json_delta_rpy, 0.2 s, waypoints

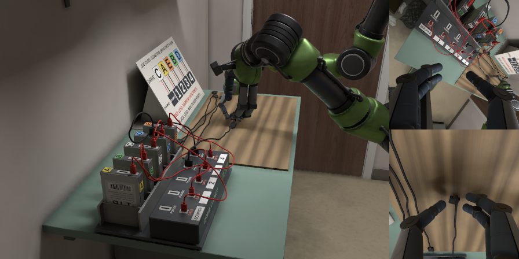R 571 -334 50, 2 9 -100, -100 -9 -3, 34, tips 0 -24 145, 12 30 147, -12 23 147. L 470 221 323, 28 -26 -92, 52 -77 37, 45, tips 0 31 145, 12 -30 147, -12 -30 147. Base. Camera 304 1122 690, 25 -87 -43, -96 -27 -2

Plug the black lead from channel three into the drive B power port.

{"right": {"position": {"x": 0.4, "y": 0.3, "z": -17.1}, "rotation": {"roll": 0.0, "pitch": 0.0, "yaw": -0.5}, "thumb": {"thumb_x": 0.0, "thumb_y": 0.1, "thumb_z": 0.0}, "index": {"index_x": 0.0, "index_y": 0.2, "index_z": 0.0}, "middle": {"middle_x": 0.0, "middle_y": -0.1, "middle_z": 0.1}}, "left": {"position": {"x": -0.1, "y": 0.1, "z": 0.0}, "thumb": {"thumb_x": 0.0, "thumb_y": 0.2, "thumb_z": 0.4}, "index": {"index_x": 0.0, "index_y": -0.3, "index_z": 0.1}, "middle": {"middle_x": 0.0, "middle_y": 0.1, "middle_z": 0.1}}, "base": {"forward": 0.0, "left": -0.1, "turn_left": 0.0}}
